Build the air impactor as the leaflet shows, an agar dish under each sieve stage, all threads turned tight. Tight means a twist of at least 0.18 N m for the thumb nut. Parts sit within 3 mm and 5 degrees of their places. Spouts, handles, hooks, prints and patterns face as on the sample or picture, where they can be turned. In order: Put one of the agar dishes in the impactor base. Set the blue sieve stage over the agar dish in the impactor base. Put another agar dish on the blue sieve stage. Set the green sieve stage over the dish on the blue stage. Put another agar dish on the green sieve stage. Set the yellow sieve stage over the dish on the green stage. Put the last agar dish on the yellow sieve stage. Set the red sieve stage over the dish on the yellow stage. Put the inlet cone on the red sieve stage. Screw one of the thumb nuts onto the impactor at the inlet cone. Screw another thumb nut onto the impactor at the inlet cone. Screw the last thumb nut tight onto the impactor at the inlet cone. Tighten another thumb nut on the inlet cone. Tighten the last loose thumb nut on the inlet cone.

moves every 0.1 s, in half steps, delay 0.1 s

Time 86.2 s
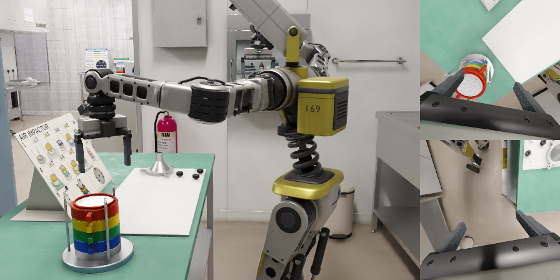C512 R553534702500600500400500494110e617511709 L435574513500600499584501554108e500529482

L513508610500502500494
L514512608
L513514607503502500495
L513514607503502500500
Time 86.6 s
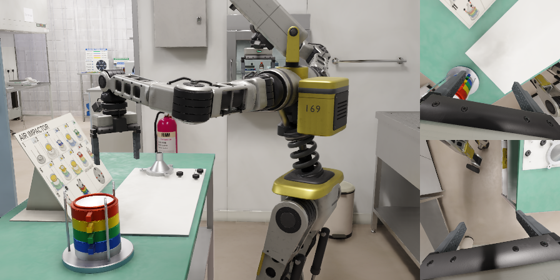C512 R553534702500600500400500494110e617511709 L438577540500600499585500553097e487531491

L514514608500502500495
L513514610e442506561
L511514608500502500494e444500565
L513514607e450502570
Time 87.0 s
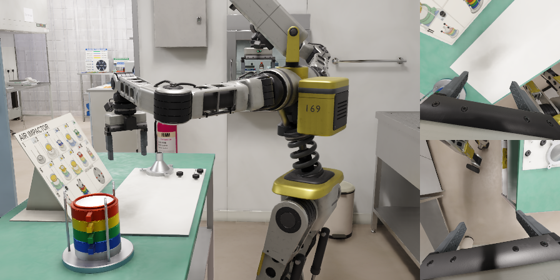C512 R553534702500600500400500494110e617511710 L441580564500600500586500552086e475532503

L513514607502502501495e453508575
L514514608e457514584
L514514608500502500495e461514587
L513514607e466506594
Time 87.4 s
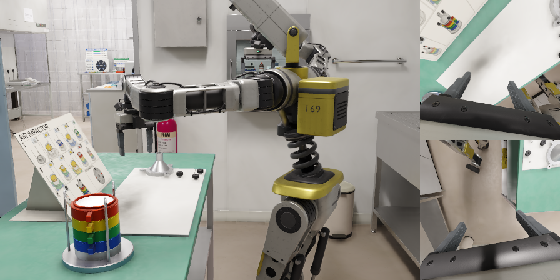C512 R553534702500600500400500494110e617511709 L443582584500600500586500551081e467534516

L511514608500502500495
L514514608
L514514608502502501495
L513514607502502501500
